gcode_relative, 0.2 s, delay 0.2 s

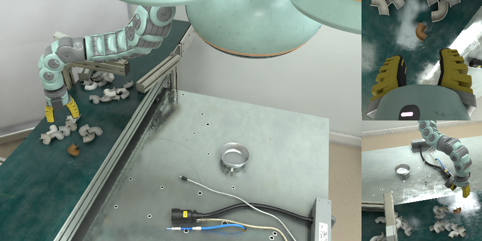R 586 119 312, -2 4 -100, -83 -56 0, 54. Camera -83 837 1107, 23 -70 -68, -95 -31 -1

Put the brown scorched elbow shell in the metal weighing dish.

G91 G1 X-0.1 Y0.3 Z-17.7 A0.0 B0.0 C0.0 S53.0
